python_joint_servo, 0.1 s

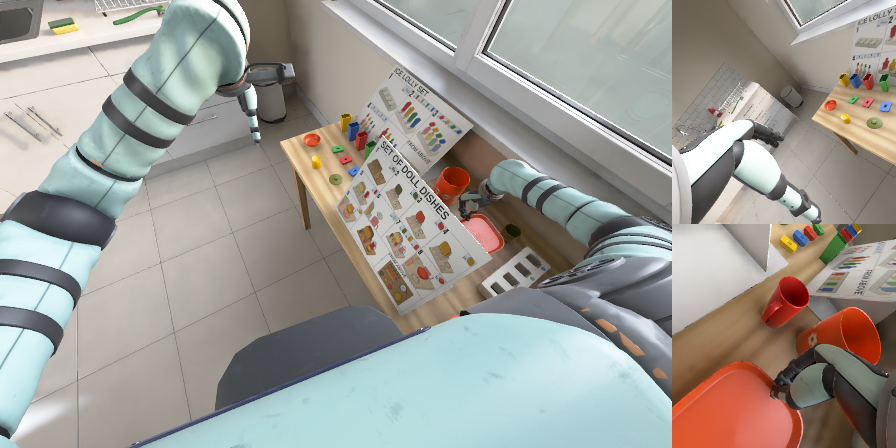R joints 10 65 -24 66 94 -65 0, 339 -573 70, -45 -4 -89, 89 8 -45, 0, tips 13 35 104, 17 43 104, 4 43 104. L joints 74 18 -40 92 84 -136 111, 522 -13 426, 0 0 -100, -100 0 0, 81, tips 13 10 103, 18 -89 104, 3 -89 105. Torso joints 323. Base. Camera 86 -26 727, 48 -18 -86, -33 -94 2
right.servo_j([0.171, 1.142, -0.423, 1.145, 1.643, -1.137, -0.007])
right.gripper.move(0.000)
right.move_thumb(0.013, 0.035, 0.104)
right.move_index(0.017, 0.043, 0.104)
right.move_middle(0.004, 0.043, 0.104)
left.servo_j([1.288, 0.306, -0.694, 1.614, 1.458, -2.374, 1.945])
left.gripper.move(0.081)
left.move_thumb(0.013, 0.010, 0.103)
left.move_index(0.018, -0.089, 0.104)
left.move_middle(0.003, -0.089, 0.105)
torso.move(0.323)
base.move(0.000, 0.000, 0.000)

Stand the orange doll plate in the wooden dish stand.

right.servo_j([0.098, 1.257, -0.376, 1.306, 1.677, -1.136, 0.120])
right.move_thumb(0.019, 0.071, 0.080)
right.move_index(0.016, 0.020, 0.090)
right.move_middle(0.004, 0.030, 0.097)
left.servo_j([1.288, 0.307, -0.694, 1.616, 1.460, -2.376, 1.947])
base.move(0.000, 0.000, 0.001)
